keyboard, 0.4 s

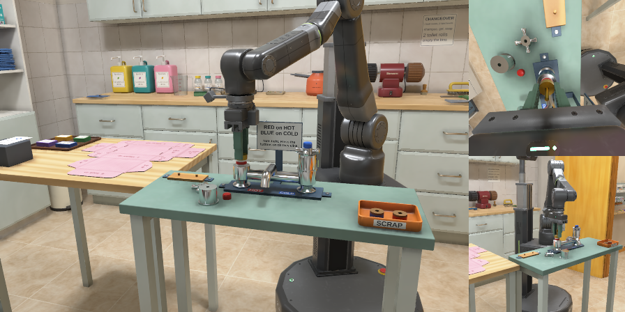R 12 257 939, 0 100 0, 35 0 94, 29. Camera 1175, -1 27 96, 100 3 0

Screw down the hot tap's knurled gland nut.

> e51 x10
